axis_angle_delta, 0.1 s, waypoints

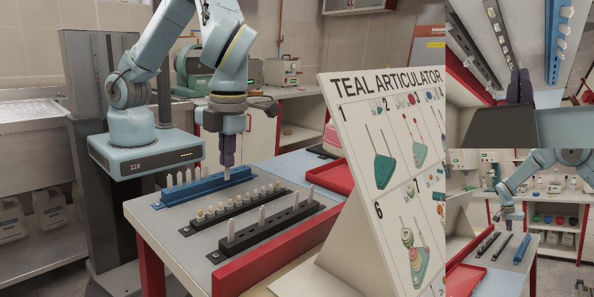R 607 -32 96, 0 0 -100, -100 0 0, 2. Base. Camera 997 -348 283, -75 58 -32, 61 79 1

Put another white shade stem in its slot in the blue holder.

position: -6.0 2.0 -0.3; rotation: 0.57 -0.31 0.77 0.5; gripper: 0.0
base: 0.0 0.0 0.0
